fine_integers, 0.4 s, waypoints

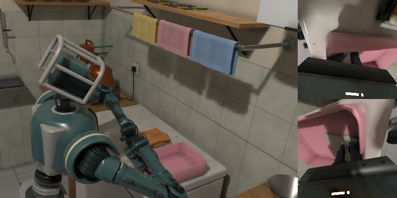R 403 -59 39, 38 12 -92, -92 -2 -38, 16. L 412 24 37, 36 -14 -92, 93 0 37, 20. Base. Camera -287 -1049 927, 51 77 -39, 85 -52 8
40272,-5921,3855,-19998,19181,-2719,1629,41218,2433,3747,19854,19332,2384,1985,0,0,0

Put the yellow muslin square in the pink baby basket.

39927,-5957,4343,-20054,19268,-2476,1629,40921,2389,4240,19943,19417,2242,1985,0,10,1
